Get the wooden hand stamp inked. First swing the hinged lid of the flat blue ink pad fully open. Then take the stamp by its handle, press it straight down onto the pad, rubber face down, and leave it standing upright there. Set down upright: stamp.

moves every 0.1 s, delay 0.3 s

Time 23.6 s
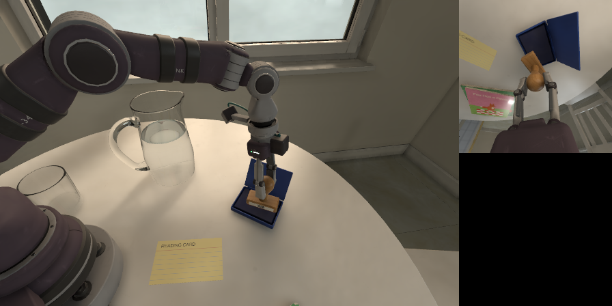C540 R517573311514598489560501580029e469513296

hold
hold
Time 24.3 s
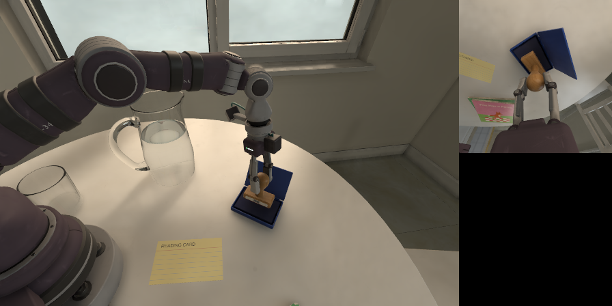C540 R516576315513598488568500573029e469519301

R500508500
R500507500
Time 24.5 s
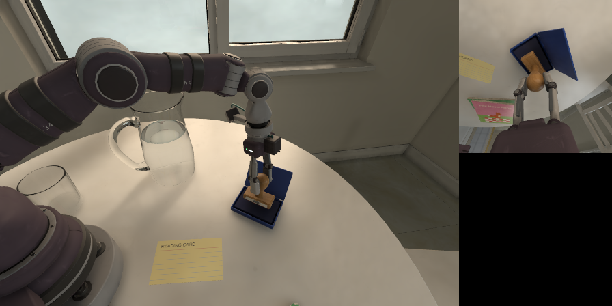C540 R516577315512598488568500573029e470519301

R500507500
R500506500
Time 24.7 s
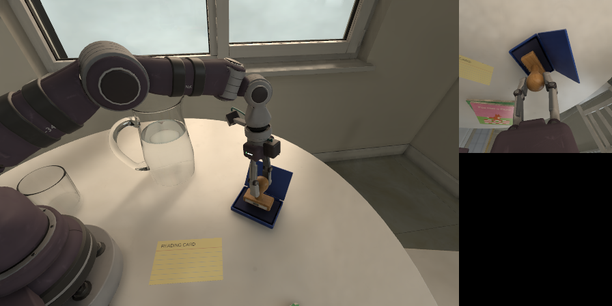C540 R516579315512598488568500573029e470520301

hold
hold
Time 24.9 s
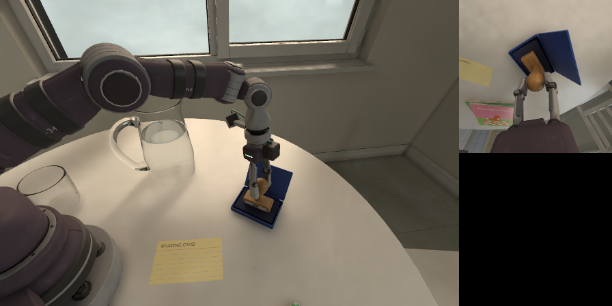C540 R516580315512598488568500573029e470520301

hold
R500503500
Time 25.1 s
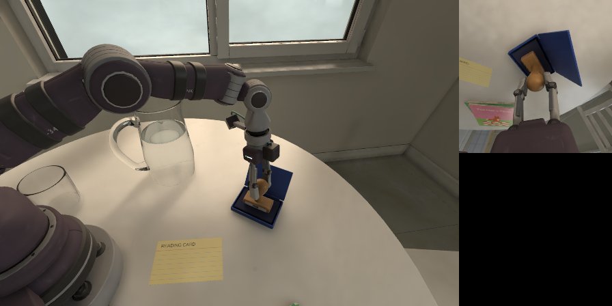C540 R516581315513598488568500573029e470521301

R500502500500500500527
R500501500
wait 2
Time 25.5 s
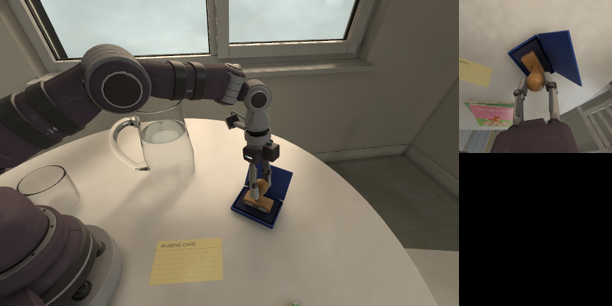C540 R516581315513598488568500573029e470521301

hold
hold
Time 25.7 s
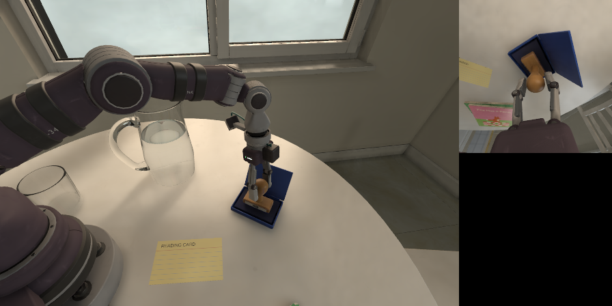C540 R516581315513598488568500573038e470521301

R500498501
R499490501
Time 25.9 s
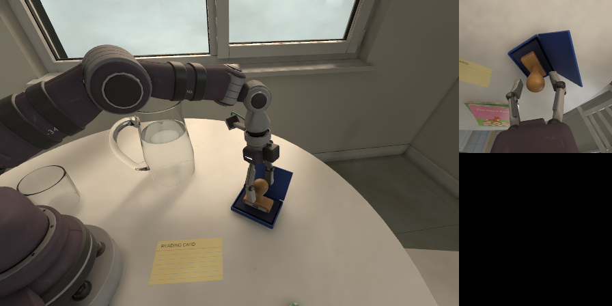C540 R516581315513598488568500573054e470521301

R498479502
R496464503
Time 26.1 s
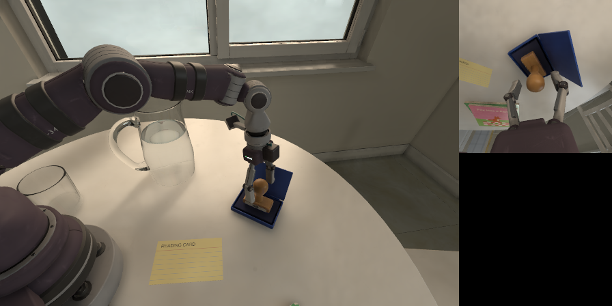C540 R516581315513598488568500573056e470521301

R495452504
R495447504
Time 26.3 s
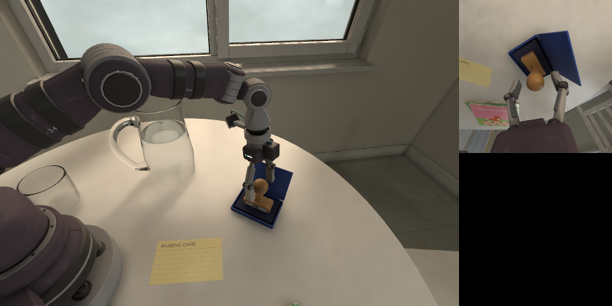C540 R516580315513598488568500573056e470520301

R496447504
R497453503
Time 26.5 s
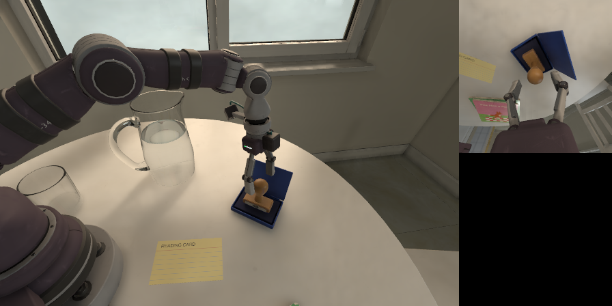C540 R515574316513598488568500573056e469518301

R498462502
R498475501
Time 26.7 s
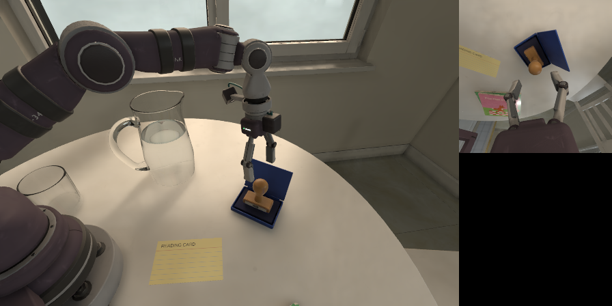C540 R515565317513598488568500573056e467515301

hold
hold
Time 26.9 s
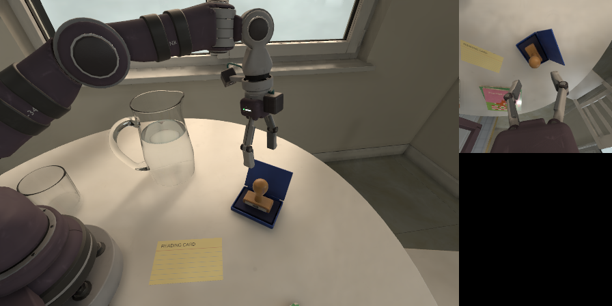C540 R514557317513598488568500573056e466514302

hold
hold
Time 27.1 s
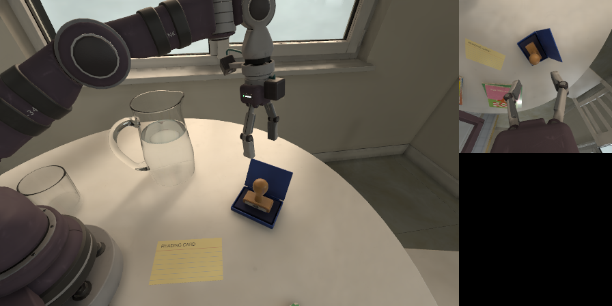C540 R514553317513598488568500573056e466515302

hold
hold
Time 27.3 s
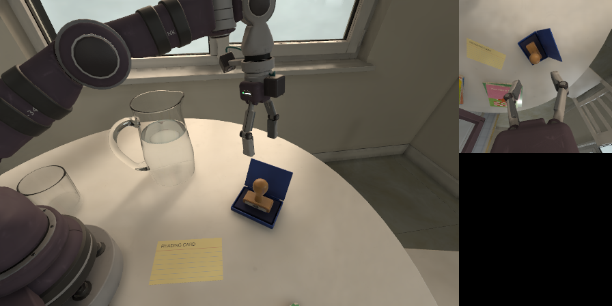C540 R514553317513598488568500573056e466515302

hold
hold
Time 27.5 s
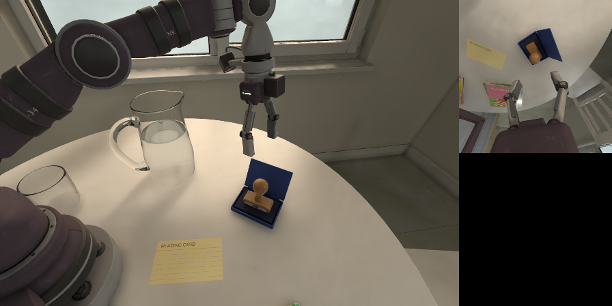C540 R514553317513598488568500573056e466515302

hold
hold
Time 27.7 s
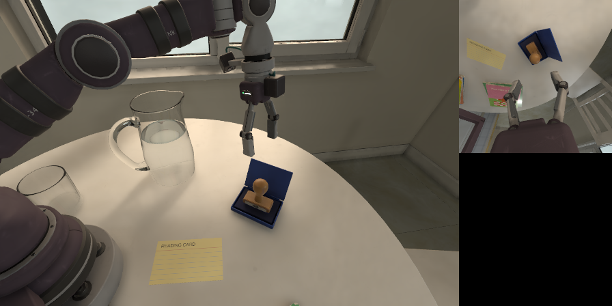C540 R514553317513598488568500573056e466515302

hold
hold
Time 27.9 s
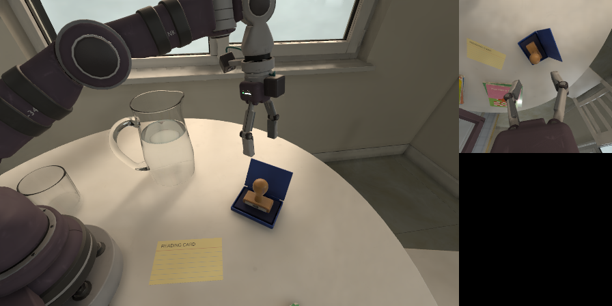C540 R514553317513598488568500573056e466515302

done
